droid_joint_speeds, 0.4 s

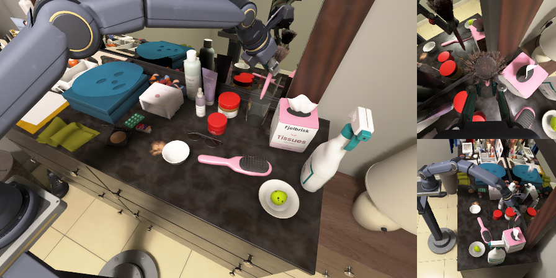R joints 28 56 -8 47 10 37 -5, 729 -381 218, 55 -34 -76, -52 -85 0, 18. Camera 178 -429 540, 56 26 -79, 42 -91 0

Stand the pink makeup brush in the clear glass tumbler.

[0.01, 0.12, 0.05, 0.25, 0.02, -0.37, -0.05, 1.00]
